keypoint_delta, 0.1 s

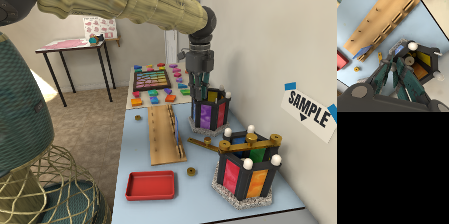R 91 308 610, -1 100 -1, 81 1 59, 13. Camera 480, -3 53 85, 100 5 0

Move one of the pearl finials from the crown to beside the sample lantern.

R499486478502501509498501493
